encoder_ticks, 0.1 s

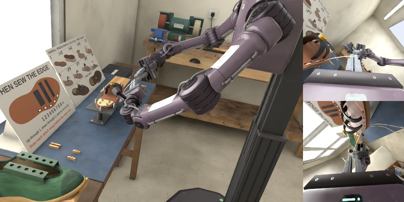R joints 28 46 -55 88 -26 31 -22, 509 -41 204, 25 95 -18, -57 0 -82, 8. L joints 37 34 -86 66 27 57 -72, 510 14 194, 22 -95 22, -71 0 70, 1. Torso joints 862. Base. Camera 269 1064 646, 13 -89 -44, -97 -21 14
2368,2571,1424,3051,1749,2404,1795,8,2474,2440,1075,2803,2356,2698,1224,1,862,0,0,2048

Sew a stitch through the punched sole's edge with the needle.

2368,2571,1424,3051,1750,2403,1795,14,2475,2441,1074,2805,2355,2695,1223,0,862,0,0,2048
